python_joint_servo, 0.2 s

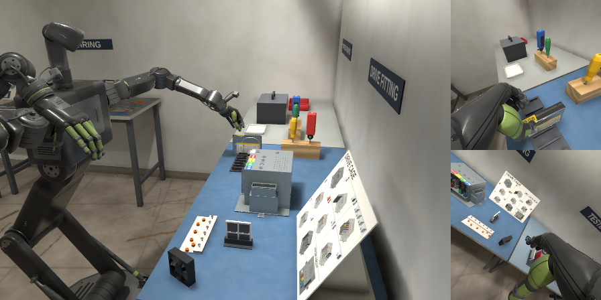R joints 58 102 -15 128 103 -88 34, 310 -366 380, 0 0 -100, 100 0 0, 96, tips 15 -12 123, 21 106 124, 4 106 125, -13 107 122, -28 104 102. L joints 108 71 -125 86 -131 62 -53, 541 577 151, 45 -1 -89, -7 -100 -2, 34, tips 15 -22 124, 21 -71 126, 4 -71 125, -12 -72 122, -28 -74 109. Torso joints 420. Base. Camera 828 -1040 676, -21 91 -37, 98 21 -3
right.servo_j([1.009, 1.773, -0.256, 2.235, 1.790, -1.542, 0.601])
right.gripper.move(0.096)
right.move_thumb(0.015, -0.012, 0.123)
right.move_index(0.021, 0.106, 0.124)
right.move_middle(0.004, 0.106, 0.125)
right.move_ring(-0.013, 0.107, 0.122)
right.move_little(-0.028, 0.104, 0.102)
left.servo_j([1.878, 1.243, -2.179, 1.503, -2.290, 1.087, -0.928])
left.gripper.move(0.034)
left.move_thumb(0.015, -0.022, 0.124)
left.move_index(0.021, -0.071, 0.126)
left.move_middle(0.004, -0.071, 0.125)
left.move_ring(-0.012, -0.072, 0.122)
left.move_little(-0.028, -0.074, 0.109)
torso.move(0.420)
base.move(0.000, 0.000, 0.000)

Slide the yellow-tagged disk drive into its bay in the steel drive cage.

right.servo_j([1.010, 1.774, -0.258, 2.235, 1.790, -1.541, 0.600])
left.servo_j([1.845, 1.244, -2.185, 1.491, -2.315, 1.046, -0.905])
left.move_little(-0.027, -0.074, 0.109)
